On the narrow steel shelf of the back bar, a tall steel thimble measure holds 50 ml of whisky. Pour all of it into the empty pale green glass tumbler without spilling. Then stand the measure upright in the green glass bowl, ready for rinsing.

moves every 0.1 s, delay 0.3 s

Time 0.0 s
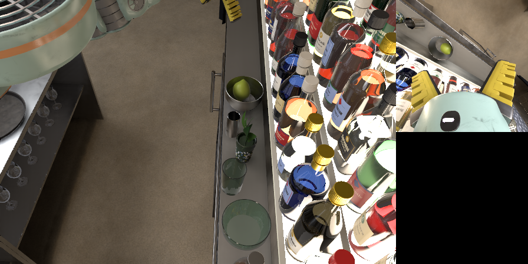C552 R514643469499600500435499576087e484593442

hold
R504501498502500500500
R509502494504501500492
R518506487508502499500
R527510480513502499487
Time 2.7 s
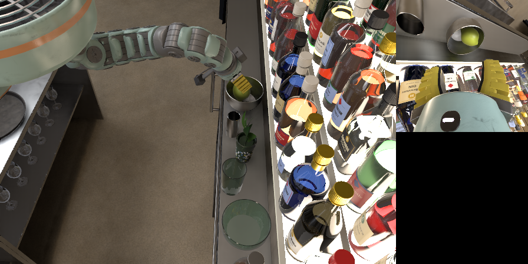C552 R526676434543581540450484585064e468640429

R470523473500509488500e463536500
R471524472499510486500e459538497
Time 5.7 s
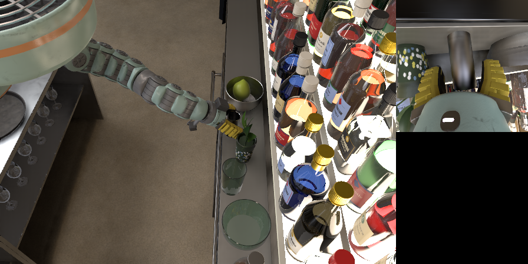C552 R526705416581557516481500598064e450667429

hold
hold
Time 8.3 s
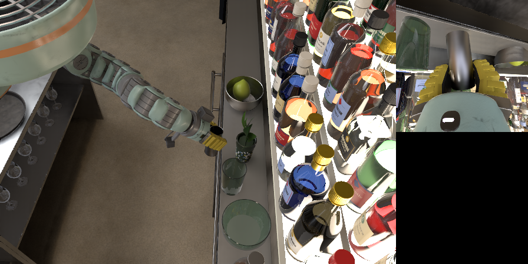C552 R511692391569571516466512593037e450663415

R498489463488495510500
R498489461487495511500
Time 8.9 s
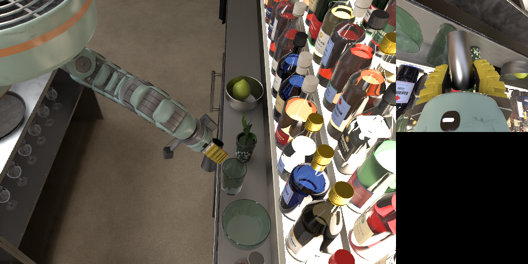C552 R509687375556582506457523587036e456659401

R513499481489494514500
R512500488489494515500
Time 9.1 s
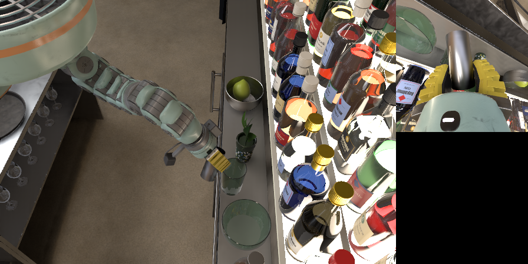C552 R510686367548588501450526583036e459655394

R510501494490494515500
R507500497490494514500
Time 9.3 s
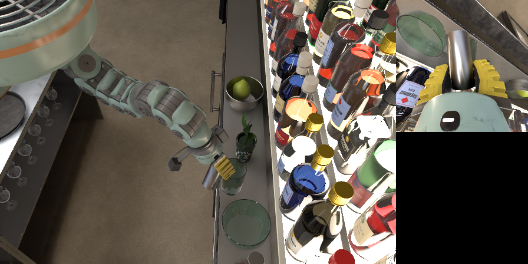C552 R512685362539592496444527578036e463651389

R504499499491495512500
R501499500492496511500
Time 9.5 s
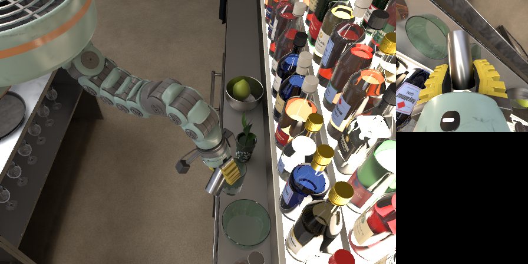C552 R515685359529595490438527574036e468647386

R501500500492497510500
R501500500492497509500
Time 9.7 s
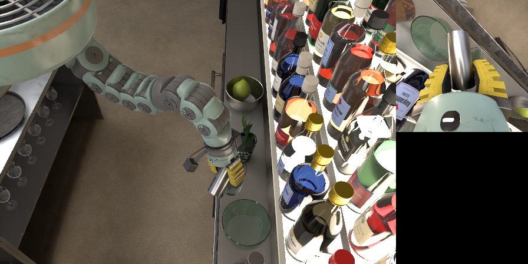C552 R517685358518597484431525568036e474643387

R500499500493497507500
R499499500495498506500
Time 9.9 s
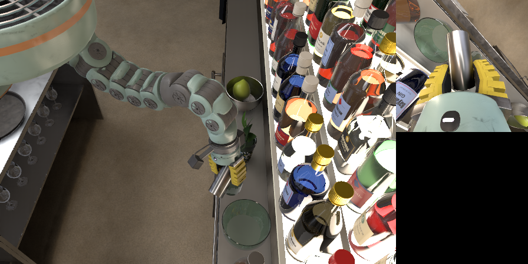C552 R517685357513597480428523566036e476643388

R500499500495498505500
R501499500495498504500
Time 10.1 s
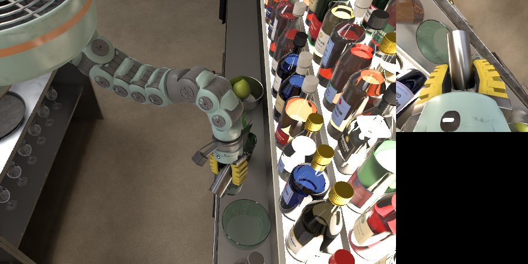C552 R517685357507596474425522563036e478641390

R501499500495499504500
R501499499495499504500
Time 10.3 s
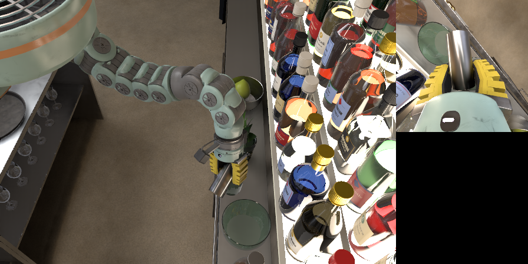C552 R517685357503596471423521560036e479641391

R501499499494498504500
R500500500494498503500
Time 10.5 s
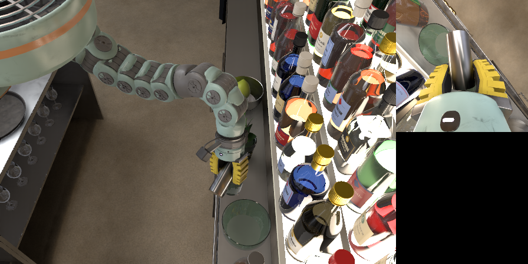C552 R517685357501595467422521559036e480641393

R500500500494499503500
R501499500494499503500
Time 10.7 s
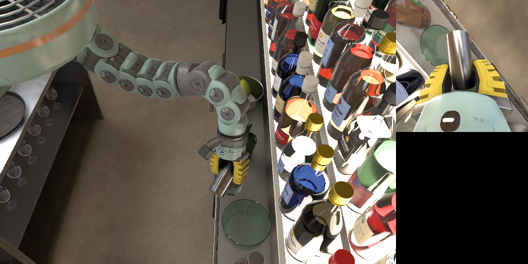C552 R517685357498593464421521557036e482640394

R501499500494498503500
R501499500494498503500
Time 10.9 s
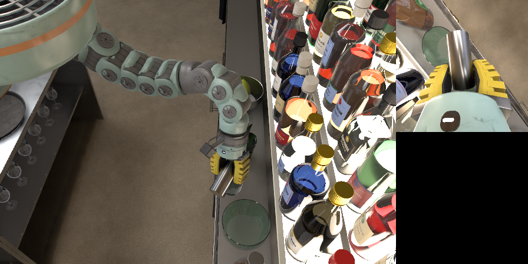C552 R517685357497592460419521555036e482640395

R500500500494498503500
R501499500493499503500
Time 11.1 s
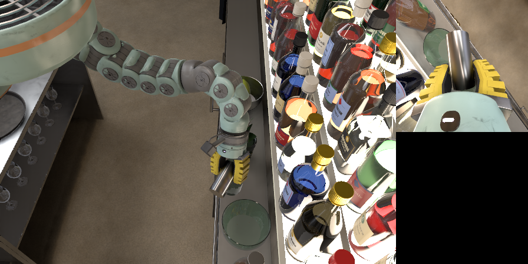C552 R517685357495590456419521554036e483640397

R500500500493499503500
R501499501493498503500
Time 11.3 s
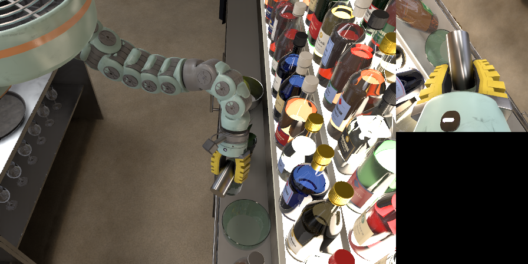C552 R517685357493587452417522551036e484641399

R500499500493498503500
R500498500492499502500
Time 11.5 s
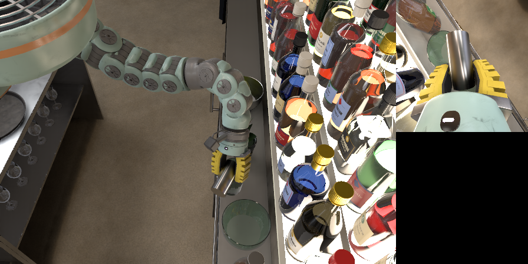C552 R517685357492585448416523550036e484641400

R501497500492499502500
R501496501492498502500
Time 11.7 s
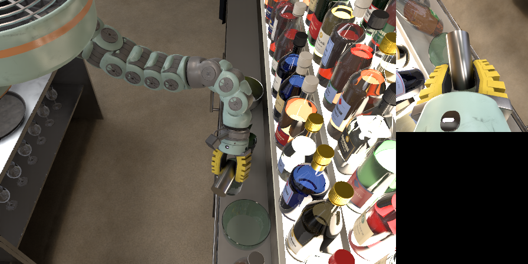C552 R518684357491582443415523547036e485642403

R501495501491499502500
R500495500491500502500
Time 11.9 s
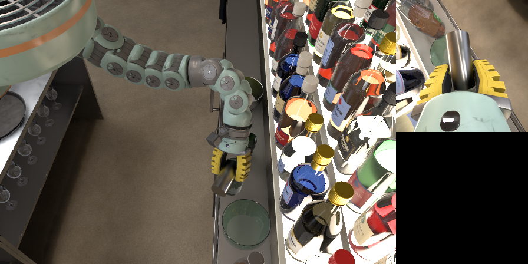C552 R517684357490579440414524546036e485642404

R501493501491500502500
R500493501491500501500
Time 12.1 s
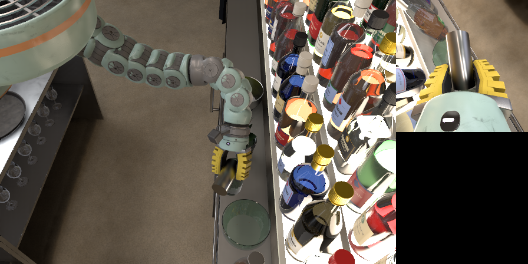C552 R518683357490576435413525543036e485643406

R500495502493500501500
R500496501495500501500
